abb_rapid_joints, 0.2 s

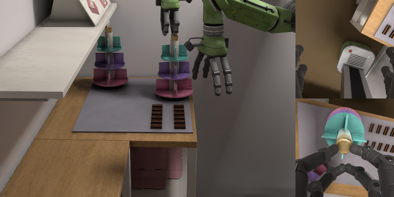R joints -5 -11 80 46 118 151 25, 511 -160 275, 0 0 -100, -12 99 1, 16, tips 19 -16 146, 18 16 146, -18 6 146, -18 -5 146. L joints 17 -30 80 62 122 146 -147, 431 301 232, 0 0 -100, 30 -95 0, 126, tips 18 74 147, 18 -74 147, -18 -74 147, -18 74 147. Torso joints 844. Base. Camera 694 1625 721, -5 -93 -37, -100 6 -1
T_ROB_R: MoveAbsJ [-4.7,-11.2,79.5,45.5,117.6,151.1,25.3], vmax, fine, tool0;
T_ROB_R: g_MoveTo 16.0;
T_ROB_R: Set_thumb [18.8,-16.4,146.2];
T_ROB_R: Set_index [18.4,15.6,145.7];
T_ROB_R: Set_middle [-18.4,5.8,145.8];
T_ROB_R: Set_ring [-18.4,-4.7,145.9];
T_ROB_L: MoveAbsJ [16.6,-30.3,80.1,61.8,121.7,145.9,-147.4], vmax, fine, tool0;
T_ROB_L: g_MoveTo 126.1;
T_ROB_L: Set_thumb [18.4,74.0,146.6];
T_ROB_L: Set_index [18.4,-74.1,146.5];
T_ROB_L: Set_middle [-18.4,-74.1,146.5];
T_ROB_L: Set_ring [-18.4,74.1,146.5];
Set_torso [844.4];
Set_base [0.0,0.0,0.0];

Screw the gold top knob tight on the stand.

T_ROB_R: MoveAbsJ [-4.7,-11.2,79.3,45.6,117.7,151.0,25.3], vmax, fine, tool0;
T_ROB_R: g_MoveTo 0.0;
T_ROB_R: Set_thumb [18.8,7.8,133.0];
T_ROB_R: Set_index [18.4,-19.5,125.4];
T_ROB_R: Set_middle [-18.4,-27.5,122.5];
T_ROB_R: Set_ring [-18.4,27.7,122.6];
